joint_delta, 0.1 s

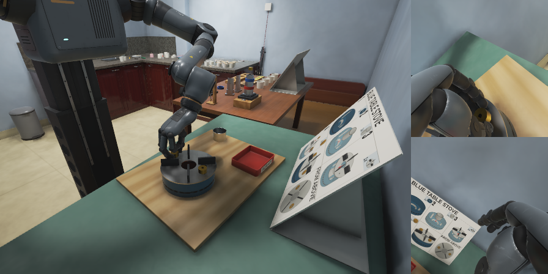R joints 111 35 -66 66 -103 90 -126, 599 69 557, 0 0 -100, 100 0 0, 96, tips 17 -13 122, 29 106 123, 6 107 125, -18 107 121. L joints 50 46 -73 108 86 -49 -42, 441 0 89, 0 0 -100, 21 98 0, 21, tips 17 -28 124, 25 -65 125, 6 -65 125, -13 -41 66. Torso joints 780. Camera 823 -386 424, -50 73 -47, 83 56 -1

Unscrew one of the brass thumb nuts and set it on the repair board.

L498499499498498502499482t500497500i499506500m500503500r500500500
